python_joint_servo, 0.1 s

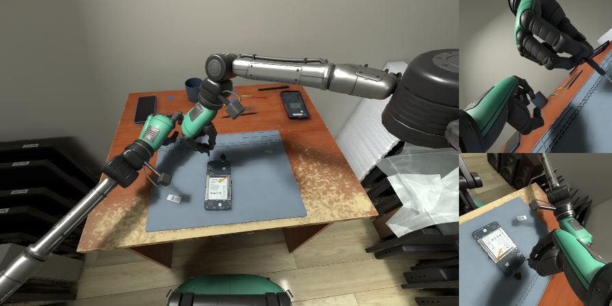R joints 95 14 -98 76 110 -65 -53, 480 64 844, 4 -20 -98, -34 92 -20, 0, tips 16 37 124, 21 50 122, 4 48 119, -9 33 67, -19 34 62. L joints 10 38 -23 105 -14 -3 41, 578 161 825, 73 -24 -63, -54 37 -76, 10, tips 17 -29 107, 18 -65 108, 7 -44 74, -10 -41 65, -21 -40 59. Torso joints 218. Base. Head 0 44. Camera 148 0 1259, 60 0 -80, 0 -100 0
right.servo_j([1.660, 0.236, -1.707, 1.321, 1.916, -1.142, -0.930])
right.gripper.move(0.000)
right.move_thumb(0.016, 0.037, 0.124)
right.move_index(0.021, 0.050, 0.122)
right.move_middle(0.004, 0.048, 0.119)
right.move_ring(-0.009, 0.033, 0.067)
right.move_little(-0.019, 0.034, 0.062)
left.servo_j([0.170, 0.669, -0.394, 1.839, -0.242, -0.060, 0.719])
left.gripper.move(0.010)
left.move_thumb(0.017, -0.029, 0.107)
left.move_index(0.018, -0.065, 0.108)
left.move_middle(0.007, -0.044, 0.074)
left.move_ring(-0.010, -0.041, 0.065)
left.move_little(-0.021, -0.040, 0.059)
torso.move(0.218)
base.move(0.000, 0.000, 0.000)
head.move(0.003, 0.766)

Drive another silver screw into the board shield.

right.move_thumb(0.016, 0.044, 0.122)
right.move_index(0.020, 0.047, 0.121)
right.move_middle(0.005, 0.046, 0.118)
right.move_ring(-0.009, 0.032, 0.068)
right.move_little(-0.019, 0.033, 0.063)
head.move(0.004, 0.766)
